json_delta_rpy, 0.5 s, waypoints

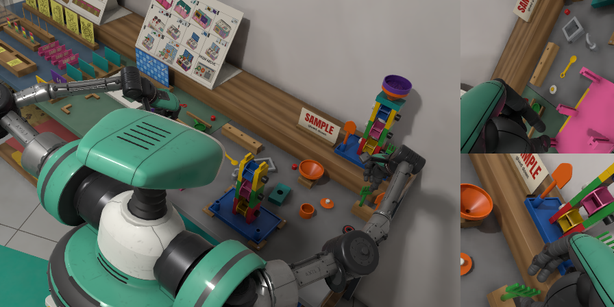R 735 -241 135, -1 0 -100, 80 60 -1, 26, tips 15 26 124, 24 68 125, 6 67 125, -10 40 66, -21 39 60. L 439 318 198, 11 23 -97, -91 41 -1, 0, tips 15 -37 124, 16 -57 126, 6 -44 74, -10 -40 66, -21 -39 59. Base. Camera -321 -446 1079, 61 42 -67, 63 -77 10

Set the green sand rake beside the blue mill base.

{"right": {"position": {"x": -0.6, "y": -0.1, "z": -34.2}, "rotation": {"roll": 0.1, "pitch": -0.2, "yaw": 0.3}, "grip": 0.28, "thumb": {"thumb_x": 0.1, "thumb_y": -0.3, "thumb_z": 0.1}, "index": {"index_x": 0.0, "index_y": 0.1, "index_z": 0.0}, "middle": {"middle_x": 0.0, "middle_y": -0.1, "middle_z": 0.7}, "ring": {"ring_x": -0.1, "ring_y": 0.0, "ring_z": 0.2}, "little": {"little_x": 0.0, "little_y": -0.2, "little_z": 0.5}}, "left": {"position": {"x": 0.1, "y": -0.2, "z": -0.1}, "thumb": {"thumb_x": 0.0, "thumb_y": -0.5, "thumb_z": -0.6}, "index": {"index_x": -0.4, "index_y": -0.5, "index_z": 0.0}, "middle": {"middle_x": -0.3, "middle_y": -0.1, "middle_z": -0.5}, "ring": {"ring_x": 0.0, "ring_y": 0.1, "ring_z": 0.0}, "little": {"little_x": 0.7, "little_y": -0.1, "little_z": -0.5}}}
